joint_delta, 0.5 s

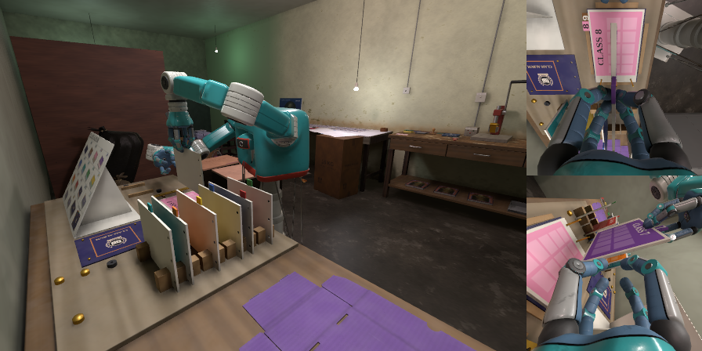R joints 60 11 -37 65 124 -63 -10, 469 124 160, -30 95 -5, 85 29 44, 28, tips 0 -21 123, 20 0 123, 0 20 123, -20 0 123. L joints 97 68 -66 106 -69 101 -52, 420 243 240, 0 -1 -100, -41 -91 1, 3, tips 0 7 122, 10 0 122, 0 -9 123, -8 0 122. Torso joints 404. Base. Camera 452 1148 410, -32 -90 -30, -94 34 -1

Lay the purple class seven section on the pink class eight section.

R519449542437496443294499t500500500i500500500m500500500r500500500 L501501501501501501500497t500477483i470500475m499534471r532500471 B500500500
